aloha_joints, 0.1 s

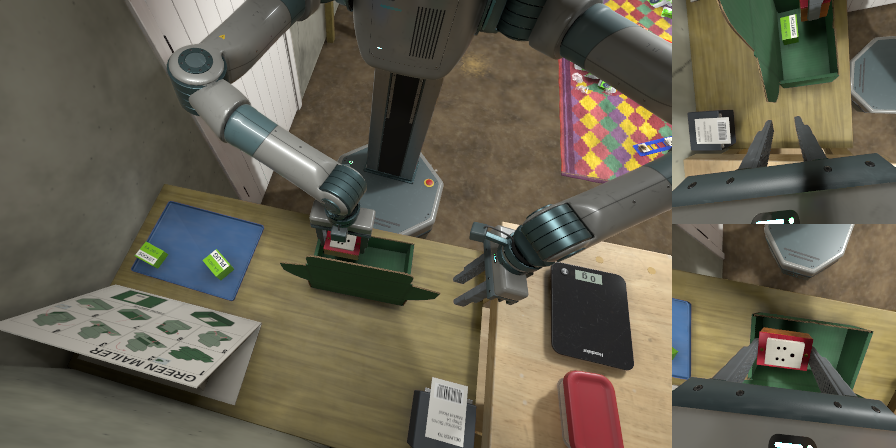R joints 93 15 -101 92 -87 79 -110, 606 -7 113, 0 0 -100, -11 99 0, 86. L joints 102 52 -107 102 -83 66 -33, 649 272 172, 17 -22 -96, -98 -16 -14, 40. Torso joints 721. Base. Camera 897 99 896, -39 -16 -91, -32 95 -3
[1.784, 0.901, -1.859, 1.782, -1.455, 1.147, -0.575, 0.31, 1.631, 0.268, -1.771, 1.613, -1.522, 1.386, -1.922, 0.67, 0.721, 0.000, 0.000, 0.000]

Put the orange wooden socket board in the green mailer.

[1.784, 0.900, -1.860, 1.783, -1.456, 1.147, -0.573, 0.31, 1.626, 0.253, -1.767, 1.603, -1.524, 1.382, -1.915, 0.65, 0.722, 0.000, 0.000, 0.000]
